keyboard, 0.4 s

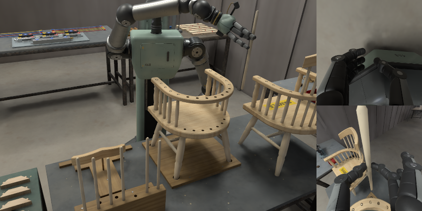R 391 292 1137, 87 38 -31, -34 1 -94, 7, tips 0 -14 144, 23 80 144, 0 10 146, -23 78 145. L 268 1354 1842, -2 100 -1, 13 0 -99, 20, tips 0 20 145, 23 -18 146, 0 -18 146, -23 -18 146. Base. Camera 1566, 1 48 88, 100 -3 0

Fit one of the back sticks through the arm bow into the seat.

R> a33 r1 w20 x7
